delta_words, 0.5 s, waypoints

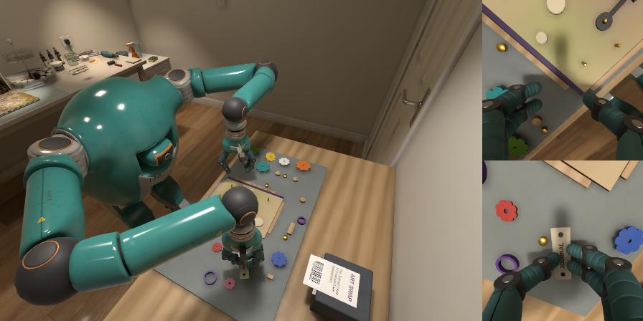R -11 590 267, 1 100 1, 100 -1 6, 7, tips 0 -11 146, 12 13 147, -12 12 147. L -30 573 588, 0 100 0, -98 0 -20, 51, tips 0 34 146, 12 -34 147, -12 -33 147. Base. Camera 641, -2 67 74, 100 3 0

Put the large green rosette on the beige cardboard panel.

R left 23 up 7 away 52 ccw 36 close 7t500506497i500496499m500496499 L right 40 down 1 away 108 tipaway 1 ccw 30 open 1t500500500i500500500m500500500 B499500500
